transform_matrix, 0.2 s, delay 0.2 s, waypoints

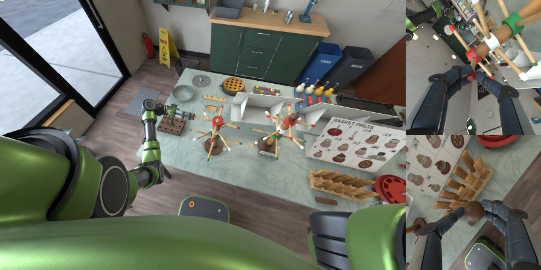R 269 -756 214, 51 -19 -84, -75 -57 -33, 28, tips 0 -23 145, 12 22 146, -12 22 146. L 545 163 302, -11 -99 3, 70 -10 -71, 3, tips 0 10 145, 12 -10 147, -12 -10 146. Base. Camera 98 12 898, 49 10 -86, 20 -98 0
right matrix: 0.413 -0.754 0.510 0.269 -0.802 -0.566 -0.188 -0.756 0.431 -0.332 -0.839 0.214; gripper: 0.028; thumb: 0.000 -0.023 0.145; index: 0.012 0.022 0.146; middle: -0.012 0.022 0.146
left matrix: -0.708 0.698 -0.108 0.545 0.056 -0.097 -0.994 0.163 -0.704 -0.709 0.030 0.302; gripper: 0.003; thumb: 0.000 0.010 0.145; index: 0.012 -0.010 0.147; middle: -0.012 -0.010 0.146
base: 0.000 0.000 0.000

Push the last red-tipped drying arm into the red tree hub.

right matrix: 0.412 -0.753 0.513 0.269 -0.802 -0.567 -0.189 -0.756 0.433 -0.333 -0.837 0.214; gripper: 0.013; thumb: 0.000 -0.002 0.137; index: 0.012 0.006 0.141; middle: -0.012 0.006 0.141
left matrix: -0.706 0.697 -0.126 0.548 0.060 -0.118 -0.991 0.157 -0.706 -0.707 0.041 0.302; gripper: 0.000; thumb: 0.000 0.003 0.142; index: 0.012 -0.006 0.145; middle: -0.012 -0.005 0.144
